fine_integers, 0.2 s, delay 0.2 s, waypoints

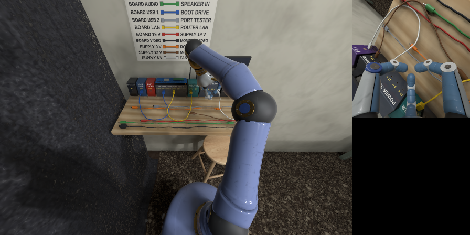R 559 -42 89, 5 -49 -87, -10 87 -49, 17, tips 0 -16 133, 14 8 132, -14 8 133. Base. Head 0 44. Camera 22 151 439, 72 0 -69, 0 -100 0
55911,-4156,8941,-1721,30141,-7877,1702,0,-1640,13260,1444,820,13220,-1434,823,13256,0,0,0,-10,7667

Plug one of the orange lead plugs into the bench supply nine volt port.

55166,-2179,6045,1368,30251,-9085,1606,0,-1643,13253,1451,820,13213,-1440,821,13249,4,9,5,-66,7668
